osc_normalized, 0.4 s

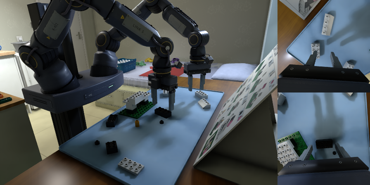R 506 1 51, 0 0 -100, 96 -27 0, 77. L 571 223 58, -1 0 -100, -74 -67 1, 46. Base. Camera 801 -587 346, -53 77 -34, 83 55 -7

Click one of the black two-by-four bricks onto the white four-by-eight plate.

[0.000, 0.000, 0.000, 0.000, 0.000, 0.000, -0.40, 0.091, 0.139, -0.034, -0.001, -0.006, 0.092, 0.17, 0.000, 0.000, 0.000]
